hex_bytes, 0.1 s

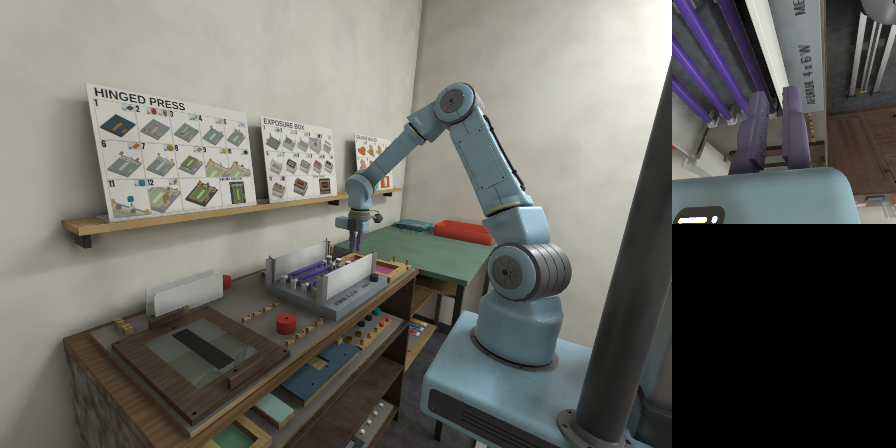R 82 271 912, 0 100 0, 82 0 -57, 13. Base. Camera 1254, 1 21 98, 100 -6 0

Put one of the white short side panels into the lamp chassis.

800800800800800800D1C800812800
